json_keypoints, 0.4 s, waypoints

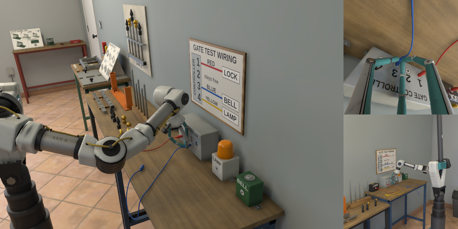R 738 -38 44, 31 16 -94, -18 98 11, 6, tips 0 -11 199, 7 6 197, -2 8 197. Base. Camera 390 -1188 720, 23 89 -39, 96 -27 -7
{"arm": {"points": [700.6, -57.3, 156.8, 739.9, -50.2, 42.9, 735.2, -24.8, 45.8], "thumb": [0.0, -11.0, 198.8], "index": [7.4, 5.9, 197.2], "middle": [-1.5, 7.6, 196.8]}, "base": [0.0, 0.0, 0.000]}

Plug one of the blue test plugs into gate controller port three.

{"arm": {"points": [706.1, -55.4, 158.9, 753.9, -69.0, 44.4, 741.7, -1.9, 51.9], "thumb": [1.0, 24.8, 181.8], "index": [-28.2, -18.5, 175.2], "middle": [25.0, -22.7, 176.7]}, "base": [-0.2, -0.1, 0.000]}
